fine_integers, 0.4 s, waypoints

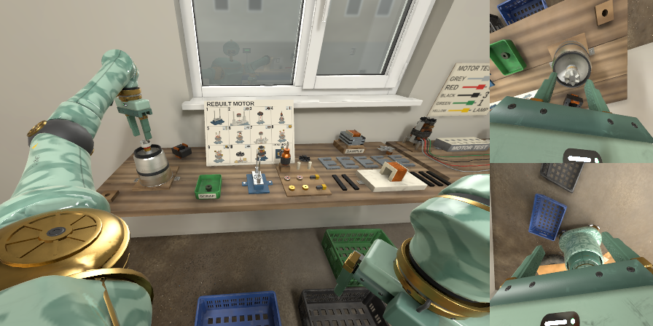R 411 13 122, 1 0 -100, 0 -100 0, 110. L 296 755 208, -2 0 -100, -38 93 1, 54. Base. Head 50 32. Camera 199 69 454, 54 65 -53, 77 -64 0
41117,1266,12247,-31415,-36,-130,11000,29587,75523,20777,6032,-30654,-64,5374,0,0,0,8727,5583

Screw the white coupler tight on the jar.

41074,1263,12273,-31408,-38,-147,11000,22681,71683,23595,8038,-30224,-182,6125,2,9,-1,8720,5582
